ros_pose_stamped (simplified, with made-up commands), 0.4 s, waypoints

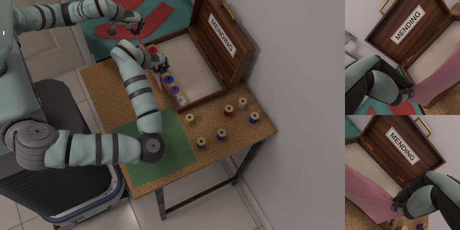R 500 -58 197, 5 0 -100, 100 0 5, 0, tips 13 32 104, 18 43 106, 4 46 104. L 499 137 195, 6 0 -100, -100 0 -6, 0, tips 13 -30 104, 18 -41 105, 4 -45 104. Base. Camera 262 -674 1189, 19 40 -90, 90 -43 0
right_pose: {position: {x: 0.4996, y: -0.0577, z: 0.1974}, orientation: {x: 0.708, y: 0.706, z: 0.020, w: 0.018}}
right_gripper: {position: 0.0000}
right_thumb: {thumb_x: 0.0135, thumb_y: 0.0322, thumb_z: 0.1039}
right_index: {index_x: 0.0176, index_y: 0.0428, index_z: 0.1055}
right_middle: {middle_x: 0.0036, middle_y: 0.0459, middle_z: 0.1045}
left_pose: {position: {x: 0.4993, y: 0.1366, z: 0.1954}, orientation: {x: -0.706, y: 0.708, z: -0.023, w: 0.022}}
left_gripper: {position: 0.0002}
left_thumb: {thumb_x: 0.0133, thumb_y: -0.0298, thumb_z: 0.1039}
left_index: {index_x: 0.0184, index_y: -0.0407, index_z: 0.1051}
left_middle: {middle_x: 0.0041, middle_y: -0.0445, middle_z: 0.1037}
base: {forward: 0.0000, left: 0.0000, turn_left: 0.000}

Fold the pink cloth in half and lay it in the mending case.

right_pose: {position: {x: 0.5965, y: -0.0731, z: 0.1953}, orientation: {x: 0.706, y: 0.704, z: 0.058, w: 0.059}}
right_thumb: {thumb_x: 0.0146, thumb_y: 0.0505, thumb_z: 0.0961}
right_index: {index_x: 0.0161, index_y: 0.0276, index_z: 0.0982}
right_middle: {middle_x: 0.0040, middle_y: 0.0411, middle_z: 0.1018}
left_pose: {position: {x: 0.5972, y: 0.1213, z: 0.1945}, orientation: {x: -0.704, y: 0.705, z: -0.061, w: 0.063}}
left_gripper: {position: 0.0000}
left_thumb: {thumb_x: 0.0147, thumb_y: -0.0481, thumb_z: 0.0966}
left_index: {index_x: 0.0157, index_y: -0.0252, index_z: 0.0974}
left_middle: {middle_x: 0.0040, middle_y: -0.0411, middle_z: 0.1021}
base: {forward: 0.0004, left: 0.0004, turn_left: -0.001}
